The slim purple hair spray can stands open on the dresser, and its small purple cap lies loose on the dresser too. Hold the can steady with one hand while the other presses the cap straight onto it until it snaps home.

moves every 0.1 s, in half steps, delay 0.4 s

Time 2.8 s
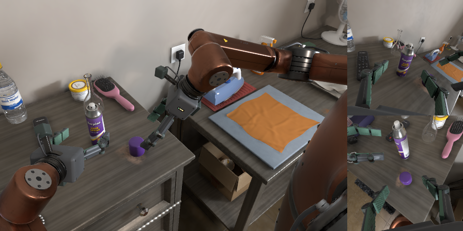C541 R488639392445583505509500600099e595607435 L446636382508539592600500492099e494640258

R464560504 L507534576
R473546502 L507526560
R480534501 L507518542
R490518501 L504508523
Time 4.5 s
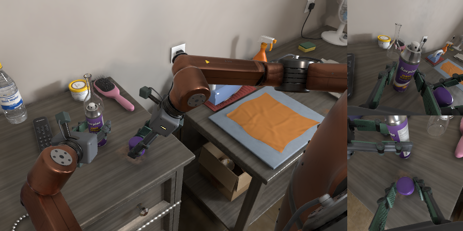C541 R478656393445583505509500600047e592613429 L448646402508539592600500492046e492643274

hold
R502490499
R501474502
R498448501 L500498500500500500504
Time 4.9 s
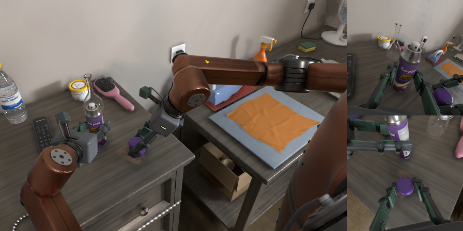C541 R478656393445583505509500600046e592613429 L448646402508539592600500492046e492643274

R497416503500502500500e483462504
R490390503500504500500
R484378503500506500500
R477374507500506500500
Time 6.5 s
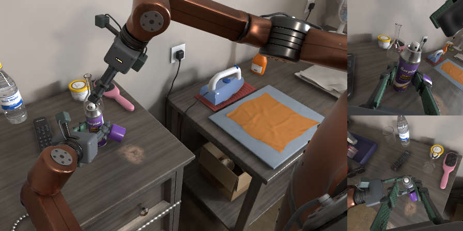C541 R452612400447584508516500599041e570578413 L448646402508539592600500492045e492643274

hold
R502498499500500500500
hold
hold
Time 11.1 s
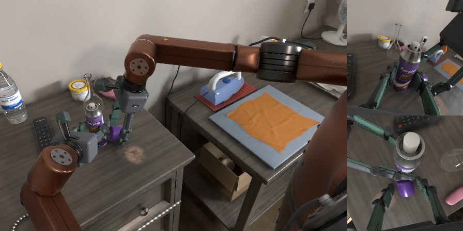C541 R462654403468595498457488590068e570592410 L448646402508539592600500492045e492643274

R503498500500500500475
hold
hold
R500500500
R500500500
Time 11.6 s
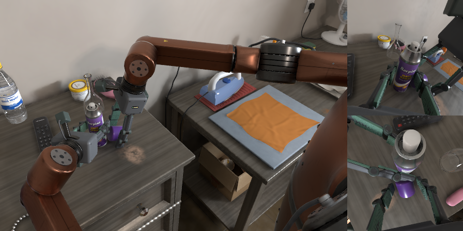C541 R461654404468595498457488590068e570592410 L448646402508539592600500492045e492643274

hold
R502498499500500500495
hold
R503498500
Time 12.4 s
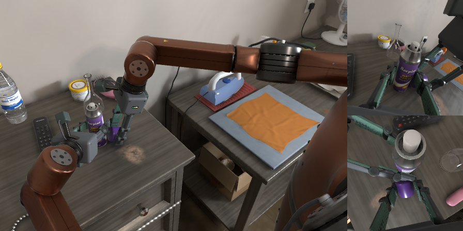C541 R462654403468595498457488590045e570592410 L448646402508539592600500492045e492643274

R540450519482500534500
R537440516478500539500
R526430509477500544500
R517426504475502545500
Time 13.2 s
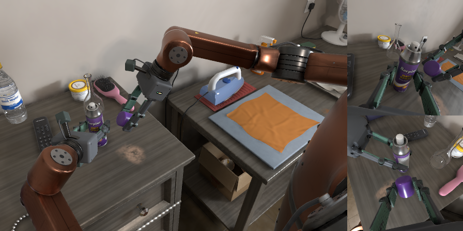C541 R470640407442580486463488592045e592607432 L448645402508539592600500492045e492643274

R492424497476502546500e541564489
R482424494476500546500e527564477
R468432490478500545500e510562462
R457442487478502545500
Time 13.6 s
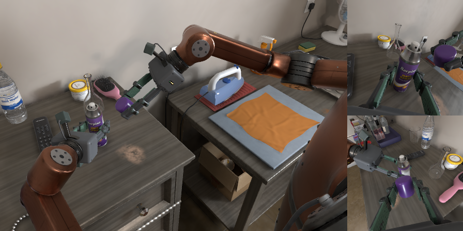C541 R471627407424561478466492594045e602616436 L448646402508539592600500492045e492643274

R444458484476502546500
R436474484478504545500
R426490484482504537500
R422504483488504526500
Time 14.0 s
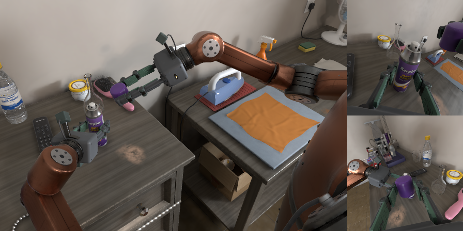C541 R466616406411537471468496595045e605626431 L448646402508539592600500492045e492643274

R433524483
R453540485
R474546491500502503500
R489538496
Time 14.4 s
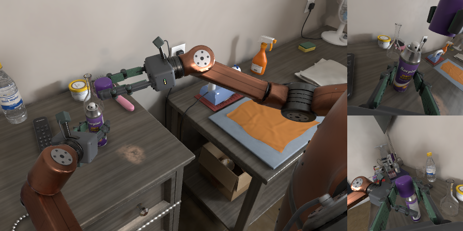C541 R455613404406513469469500595045e599633419 L448646402508539592600500492045e492643274

R497524497
hold
hold
hold
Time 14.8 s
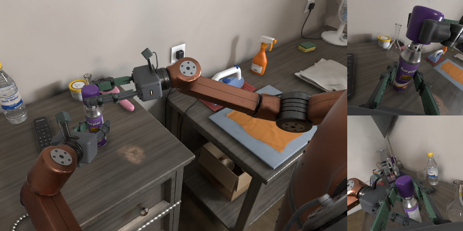C541 R449619402405510470470500595045e595635411 L448646402508539592600500492045e492643274

hold
hold
hold
hold
hold
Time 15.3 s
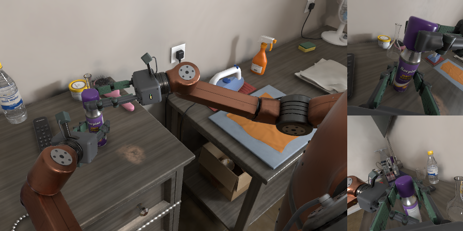C541 R449621402405510470470500595046e595636411 L448646402508539592600500492045e492643274

R500504497500500500490 L500498500500500500490
R500510497
R500518497
R502526499
R500530500
R501532502
R501532502 L503500500
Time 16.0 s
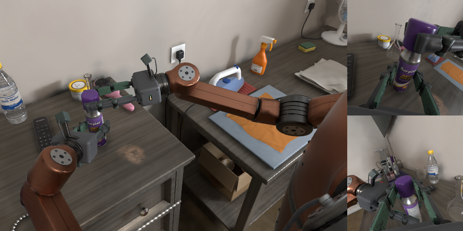C541 R449622401405510470470500595046e595637410 L447646402508539592600500492045e492643274

R503530500
R502524499 L503498500
hold
hold
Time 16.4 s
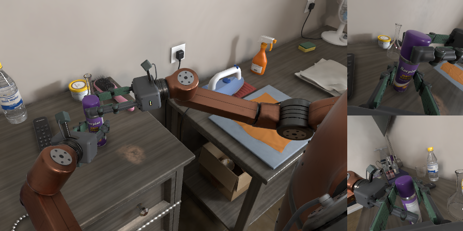C541 R449627402405510470470500595045e595639408 L447646402508539592600500492045e492643274

hold
R500512500
R500502500
R500498500
R500494500
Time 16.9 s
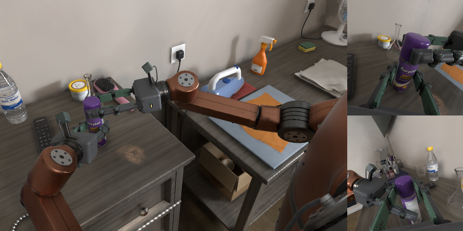C541 R449627401405509470470500595045e595639407 L447646402508539592600500492045e492643274

hold
hold
hold
hold
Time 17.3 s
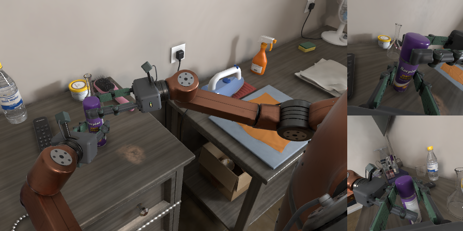C541 R449627401405510470470500595045e596639408 L447646402508539592600500492045e492643274

R500498500500500500540 L503502500500500500540
R500500500500500500540 L503502500500500500540
R500502500500500500540 L503502500500500500540
R503504500500500500540 L499498498500500500540
R511500504498500501540 L498492488500500500540
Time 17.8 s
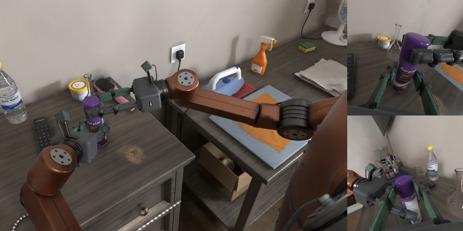C541 R449627401405510470470500595045e596638408 L447645402508539592600500492045e492643274

R526494509498500501535 L498484473500500500534
R553488515e545524522 L496470446
R578482523e565528536 L495456420
R600476528500500500500e583532545 L493444396
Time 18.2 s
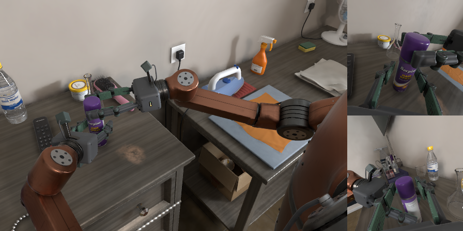C541 R449627401405510470470500595069e596639408 L448646402508539592600500492070e492643273

R608474531e591528548 L493438387
R597478527e579522540 L495446402
R575484520e562516529 L496458425
R544490512e534510515 L498474457
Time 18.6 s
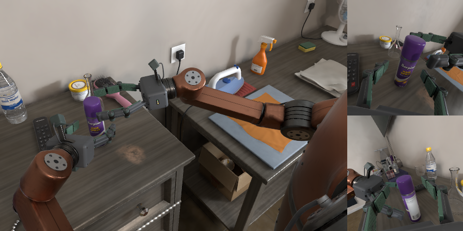C541 R457625404405510471471500596100e605643413 L447641392508539592600500492100e493641264

L497486479
L499496493
hold
hold
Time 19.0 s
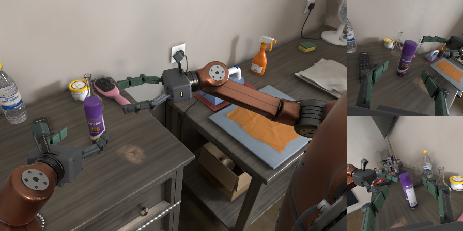C541 R472622409405510471471500596100e617646419 L446632377507539592600500492100e494637254

hold
hold
hold
hold
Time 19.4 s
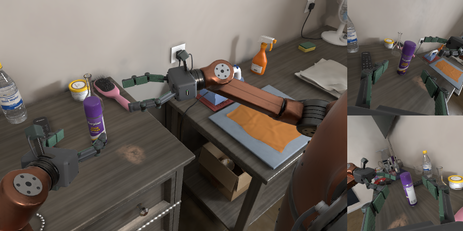C541 R474621409405510471470500596100e617646419 L445631375508539592600500492100e494637253

hold
hold
hold
hold
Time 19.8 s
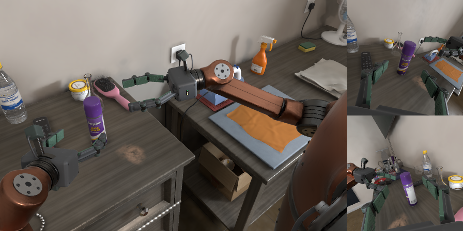C541 R474621409405510470470500595100e617646419 L445631375508539592600500492100e494637253

hold
hold
hold
hold
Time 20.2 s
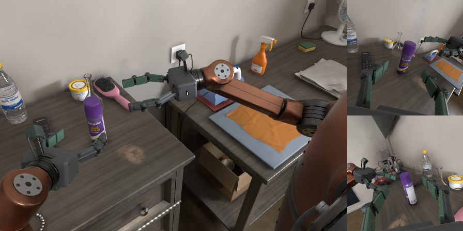C541 R474621409405510470470500595100e617646419 L445631375508539592600500492100e494637253

done
